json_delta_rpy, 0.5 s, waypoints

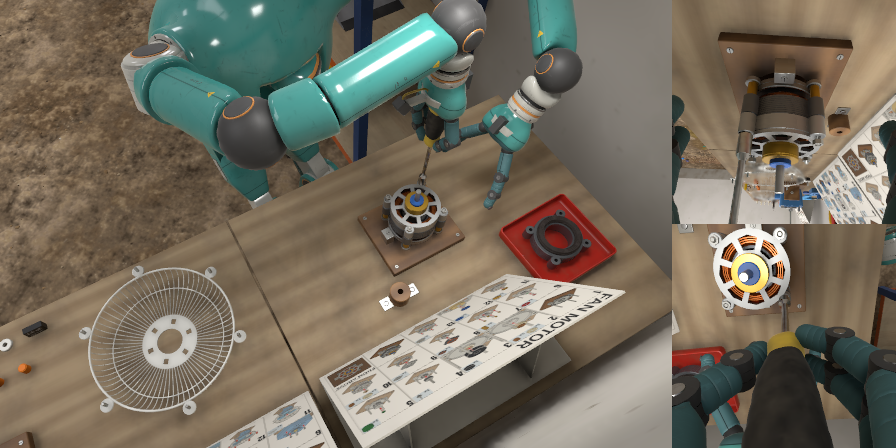R 474 48 244, 1 1 -100, -96 27 0, 15, tips 0 -17 145, 12 15 146, -12 16 146. L 527 108 133, -13 -56 -82, 97 -24 1, 126, tips 0 75 146, 12 -74 147, -12 -74 147. Base. Camera 762 -419 930, -36 30 -88, 68 73 -3

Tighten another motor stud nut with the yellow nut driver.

{"right": {"position": {"x": 2.0, "y": -3.6, "z": 1.1}, "rotation": {"roll": 0.0, "pitch": 0.3, "yaw": -67.3}, "grip": 0.00, "thumb": {"thumb_x": 0.0, "thumb_y": 19.8, "thumb_z": -8.9}, "index": {"index_x": 0.0, "index_y": -15.2, "index_z": -6.0}, "middle": {"middle_x": 0.0, "middle_y": -14.2, "middle_z": -6.0}}, "left": {"position": {"x": -0.4, "y": 0.4, "z": 0.9}, "rotation": {"roll": 0.4, "pitch": -0.4, "yaw": 0.0}, "thumb": {"thumb_x": 0.0, "thumb_y": 0.7, "thumb_z": 0.1}, "index": {"index_x": 0.0, "index_y": 1.0, "index_z": -0.3}, "middle": {"middle_x": 0.0, "middle_y": 0.9, "middle_z": -0.4}}, "base": {"forward": 0.0, "left": -0.1, "turn_left": 0.0}}
